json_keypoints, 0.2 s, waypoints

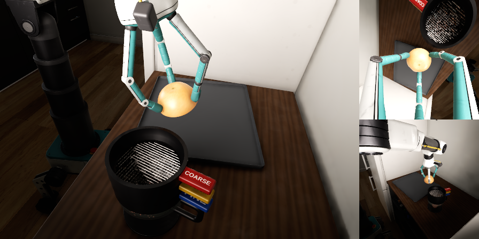R 520 -451 218, 27 12 -96, -92 33 -22, 63, tips 0 -37 199, 33 19 199, -33 19 199. Base. Camera 541 -793 440, -2 77 -63, 100 7 5
{"arm": {"points": [488.3, -465.0, 333.0, 558.2, -464.6, 227.1, 482.3, -437.6, 209.2], "thumb": [0.0, -36.9, 198.8], "index": [32.9, 19.2, 199.4], "middle": [-32.8, 19.2, 199.4]}, "base": [0.0, 0.0, 0.000]}

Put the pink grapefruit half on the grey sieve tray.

{"arm": {"points": [478.5, -429.9, 309.3, 567.5, -408.8, 224.6, 508.6, -396.2, 193.1], "thumb": [0.0, -25.7, 196.9], "index": [17.6, 10.2, 196.0], "middle": [-17.4, 10.1, 196.0]}, "base": [0.1, 0.1, 0.000]}
